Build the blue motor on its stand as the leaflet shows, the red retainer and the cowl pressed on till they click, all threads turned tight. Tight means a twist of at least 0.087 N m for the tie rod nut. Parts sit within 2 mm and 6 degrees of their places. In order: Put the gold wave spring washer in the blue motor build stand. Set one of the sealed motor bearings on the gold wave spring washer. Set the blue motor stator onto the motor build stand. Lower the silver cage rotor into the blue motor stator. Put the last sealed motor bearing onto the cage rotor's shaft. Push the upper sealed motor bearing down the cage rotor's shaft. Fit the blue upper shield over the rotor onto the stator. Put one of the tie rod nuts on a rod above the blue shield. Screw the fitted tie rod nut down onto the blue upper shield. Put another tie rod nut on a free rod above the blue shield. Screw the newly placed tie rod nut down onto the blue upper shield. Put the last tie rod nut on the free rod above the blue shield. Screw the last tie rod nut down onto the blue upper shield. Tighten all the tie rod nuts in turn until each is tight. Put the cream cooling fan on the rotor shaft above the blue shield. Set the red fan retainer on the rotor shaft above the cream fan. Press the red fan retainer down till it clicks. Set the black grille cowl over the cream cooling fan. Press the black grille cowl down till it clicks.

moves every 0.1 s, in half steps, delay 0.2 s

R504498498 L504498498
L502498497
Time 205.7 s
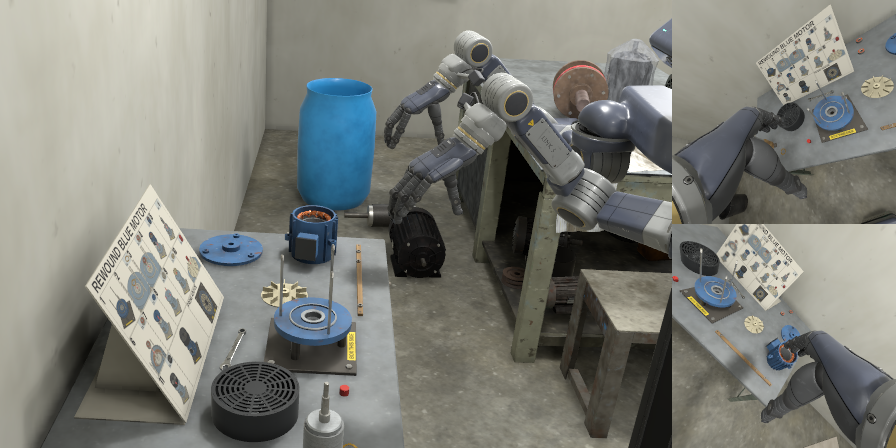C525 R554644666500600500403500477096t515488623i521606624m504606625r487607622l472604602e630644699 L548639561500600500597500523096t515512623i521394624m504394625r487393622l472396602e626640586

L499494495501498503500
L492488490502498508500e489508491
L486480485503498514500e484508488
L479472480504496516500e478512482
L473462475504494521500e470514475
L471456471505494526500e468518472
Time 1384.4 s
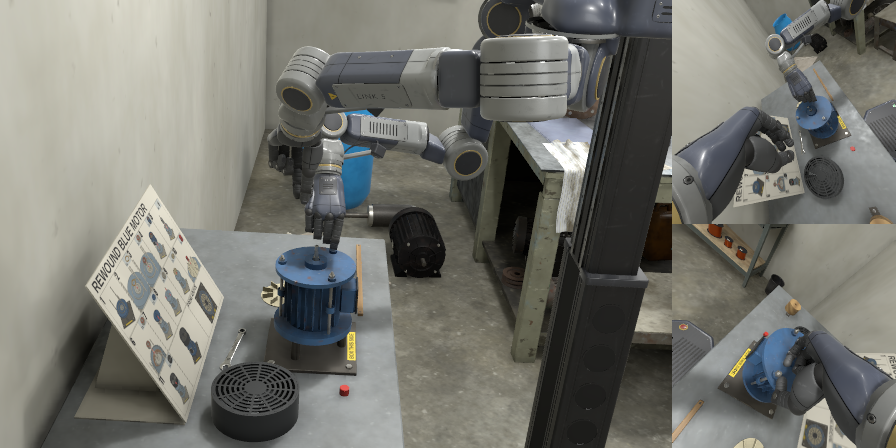C525 R509674593500600500504500400008t518530606i518562607m506543573r490540565l479539559e576638638 L495619530500600500514500401003t515462625i523445625m506444625r490460566l479461559e556552457

Rl501500500
hold
R503502502497500501500
R503506502496500500500
R501506503496500500500
R501506503496500500500
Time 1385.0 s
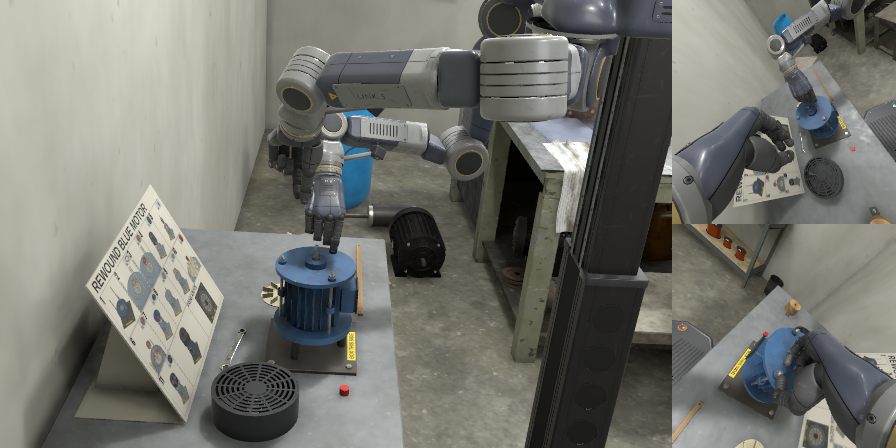C525 R509674593500600499504499400008t517531606i518563608m506543574r490540566l479539560e576639638 L495619530500600500514500401003t515462625i523445625m506444625r490460566l479461559e556552457

R502508504
R503508502497500501500
R502504501496500502500
hold
hold
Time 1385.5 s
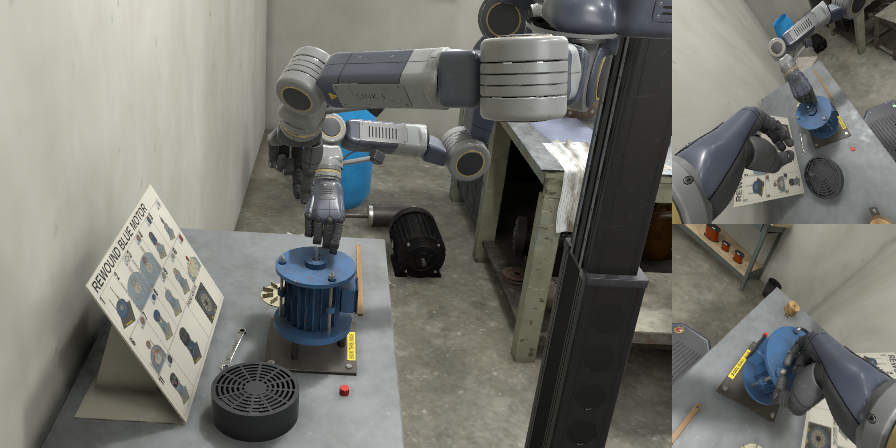C525 R509677593500600496504496400008t517531606i518563608m506543574r490540566l479539560e577639638 L495619530500600500514500401003t515462625i523445625m506444625r490460566l479461559e556552457

Rt500504500i500496500
Rt500505500i500495500
R504500500i500495500
Ri501495500
Rt500500501i501495500
Rt500496500i501495500
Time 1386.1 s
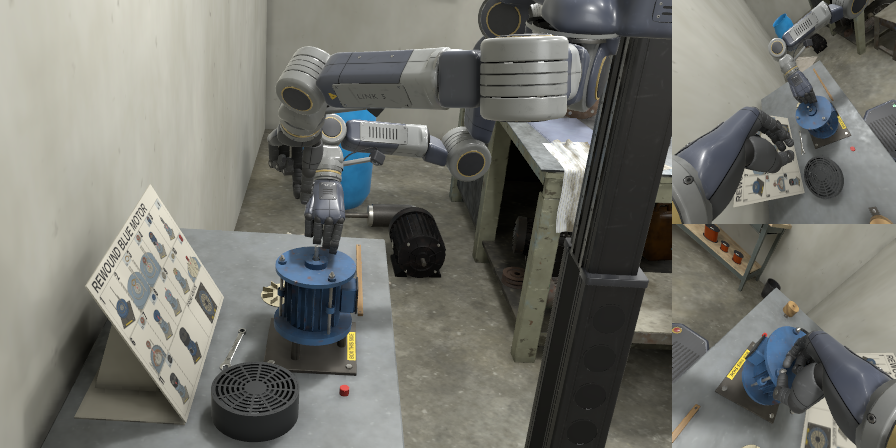C525 R509677593500600495504495400002t517535606i518559608m506543574r490540566l479539560e577639638 L495619530500600500514500401003t515462625i523445625m506444625r490460566l479461559e556552457

Rt500498500i500499500
Rt500501499i500498498m500500499r500500499l500500499
Rt500504498i500497497m500500497r500500497l500500497
hold
Rt501504498i501496498m500500497r500500497
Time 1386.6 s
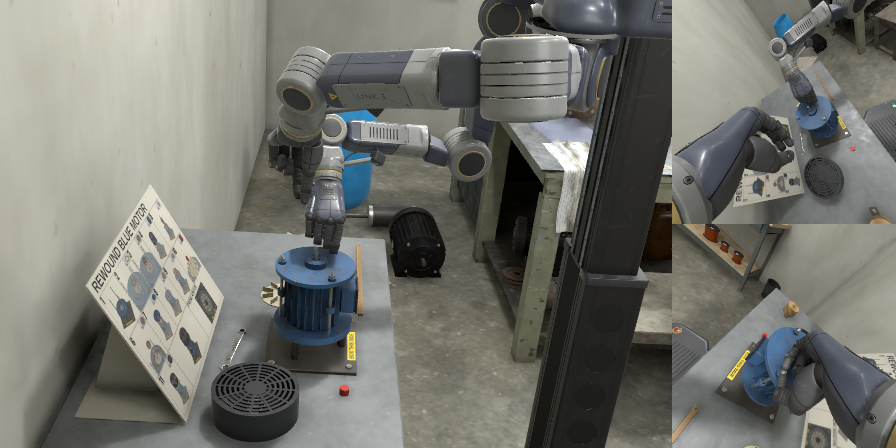C525 R509677592500600495504495400001t517533606i519555608m506543574r490540566l479539559e578639638 L495619529500600500514500401003t515462625i523445625m506444625r490460566l479461559e556552457

Rm500500497r500500497l500500498
Rm500500497l500500498
Rt500503499m500500497r500500497l501501498
Rm500500497r500500497l501501498
hold
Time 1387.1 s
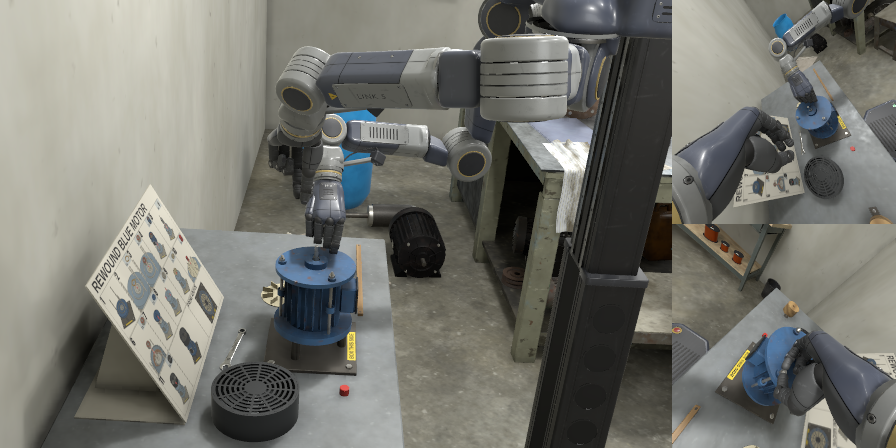C525 R509677592500600495504495400000t518535606i519555608m506544569r490540561l479539556e578639638 L495619530500600500514500401003t515462625i523445625m506444625r490460566l479461559e556552457

Rm500500497r500501498l500501498
hold
hold
Rm500501499r499501499
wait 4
R501498503500516500500
R501498503500532500500
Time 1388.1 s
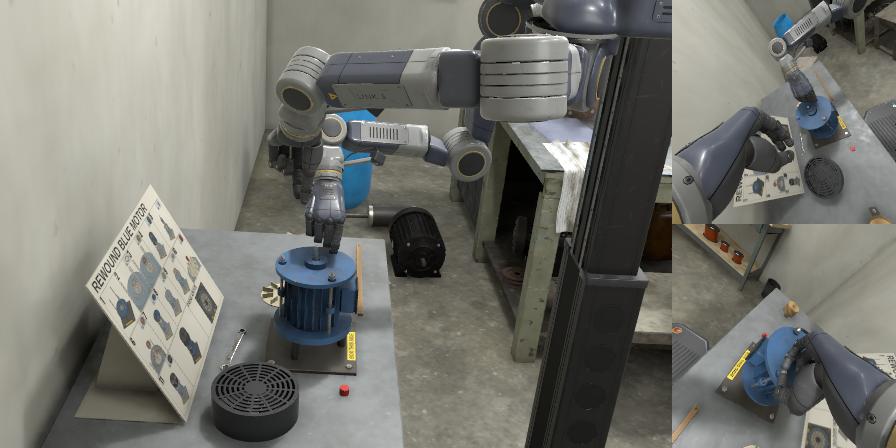C525 R509677592500600495504495400000t517535606i519555608m507545564r490541558l479541552e578639638 L495619530500600500514500401003t515462625i523445625m506444625r490460566l479461559e556552457

R502500504500536500500
R502500504500536500500
R502500504500538500500
R502500504500534500500
R503500502500520500500r500501500
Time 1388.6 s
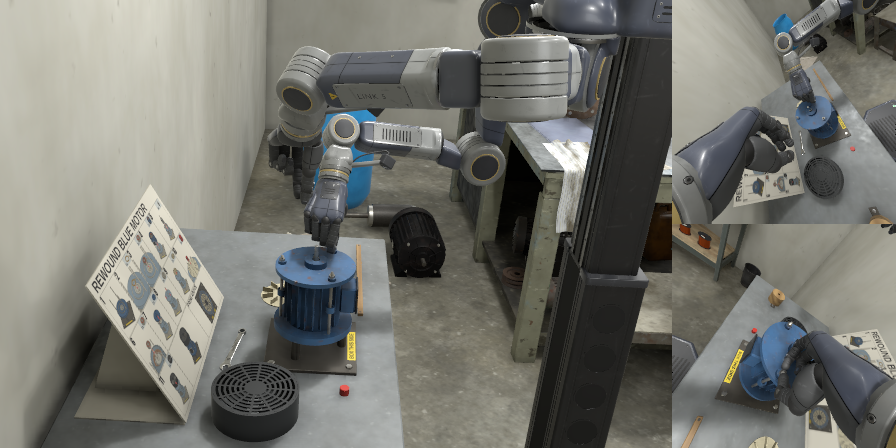C525 R509677593499600495479495402000t517535606i519556608m507545564r490541558l479541552e585640634 L496619529500600500514500401003t515462625i523445625m506444625r490460566l479461559e556552457

Rt502503499
hold
hold
R502500501499516502500t502505497i501493496
R503500502499532502500t501507497i501492496r500501499l500500499
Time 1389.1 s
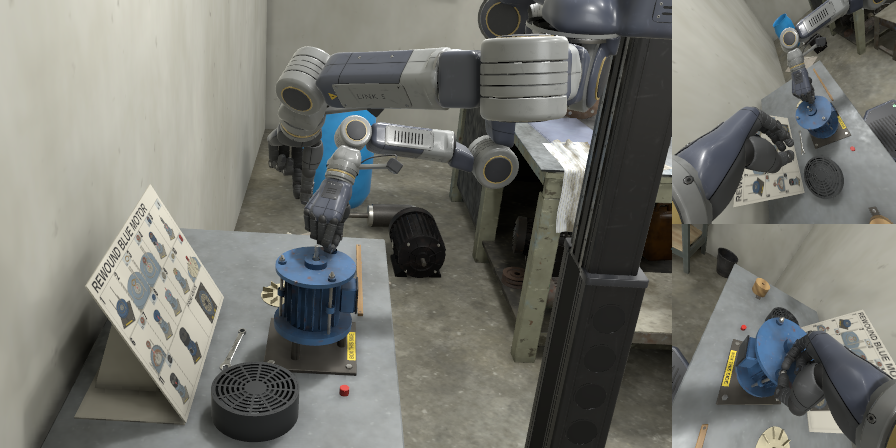C525 R508677593498600496463495407000t517535606i519556608m507545564r490542558l479541552e591640631 L495619530500600500514500401003t515462625i523445625m506444625r490460566l479461559e556552458

R503500502500536500500i501492495m500500499
R503500502500534500500r500501498
R503500502500522500500t502507496l500501499
hold
hold
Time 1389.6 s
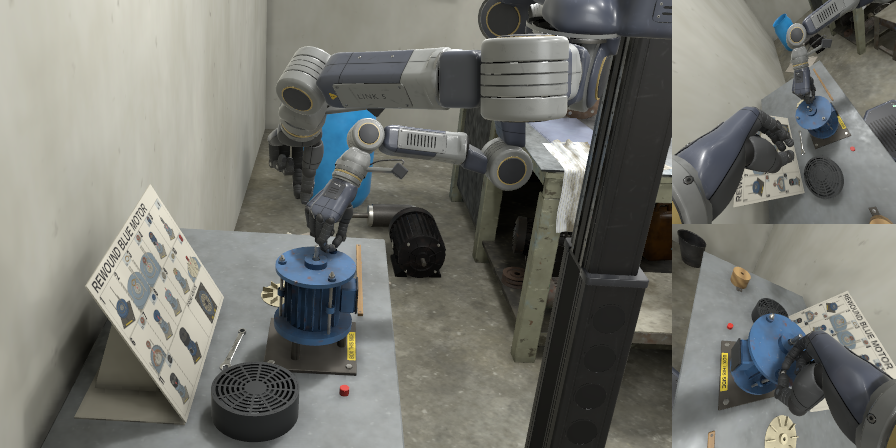C525 R508677593497600496441495419001t516535606i519556608m507545563r490543557l478541552e598640628 L496619530500600500514500401003t515462625i523445625m506444625r490460566l479461559e556552458

hold
R503500502500514500500
R503500502500528500500
R503500502499532502500
R503500499499530502500
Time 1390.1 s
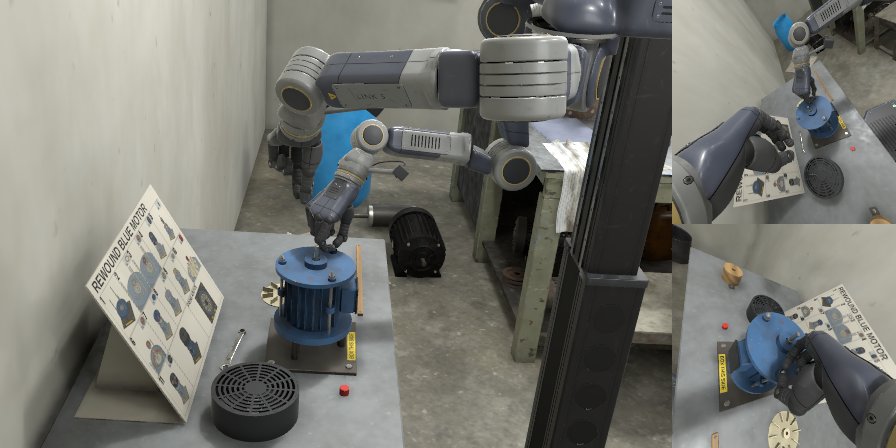C525 R508677593497600496435495424000t517535606i519555608m507545563r490543556l478542551e600639627 L495619530500600500514500401003t515462625i523445625m506444625r490460566l479461559e556552458

R503500499500518500500
hold
hold
hold
hold
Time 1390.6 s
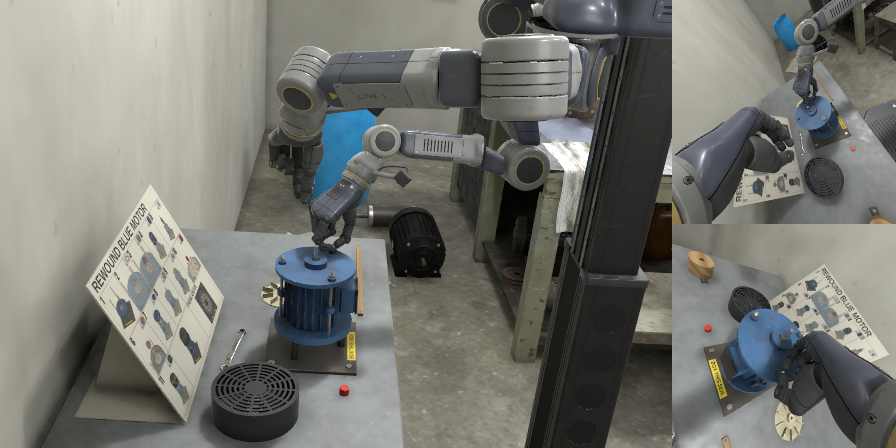C525 R508677593496600497421495438000t517535606i519555608m507545563r490543556l478542551e604638625 L496619530500600500514500401003t515462625i523445625m506444625r490460566l479461559e556552458

hold
hold
hold
hold
hold
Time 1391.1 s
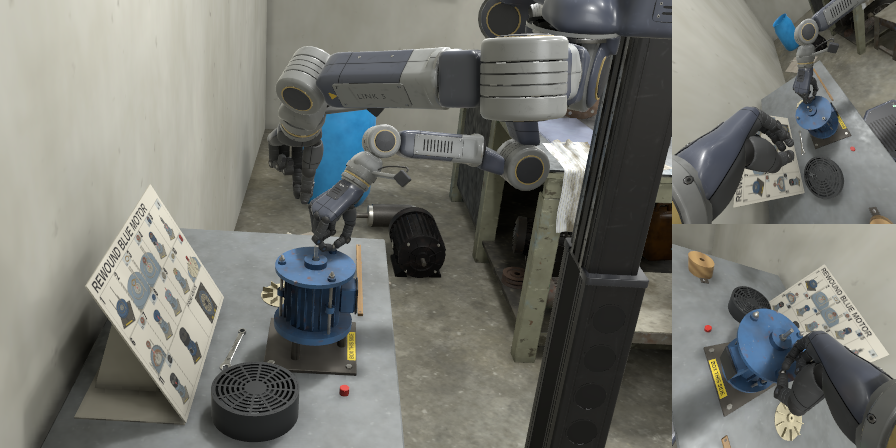C525 R508677593496600497421495438000t517535606i519555608m507545563r490543556l478542551e604638625 L495619530500600500514500401003t515462625i523445625m506444625r490460566l479461559e556552458

hold
hold
hold
hold
hold
